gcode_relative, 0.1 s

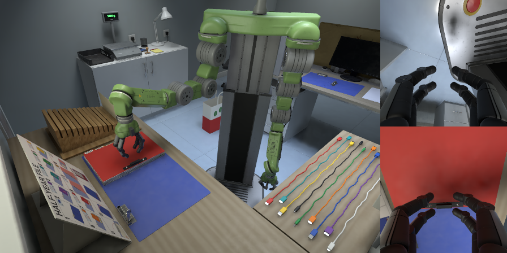R 531 -447 941, 2 1 -100, -80 60 -1, 37, tips 19 -26 147, 18 27 146, -18 26 147, -18 -26 147. L 43 225 405, -34 11 -94, -26 -97 -2, 29, tips 18 23 146, 18 -22 147, -18 -22 147, -18 22 147. Base. Camera 1223 -14 1576, -81 -20 -55, -25 97 1

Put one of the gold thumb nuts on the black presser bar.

T1 G91 G1 X-14.0 Y-16.5 Z10.6 A0.3 B-1.2 C-3.6 S22.6
T1 M100 (thumb) 0.0 3.3 0.6
T1 M100 (index) 0.0 -2.4 0.4
T1 M100 (middle) 0.0 -2.0 0.7
T1 M100 (ring) 0.0 1.7 0.4
T2 G91 G1 X0.0 Y0.0 Z0.0 A0.0 B0.0 C0.0 S29.4
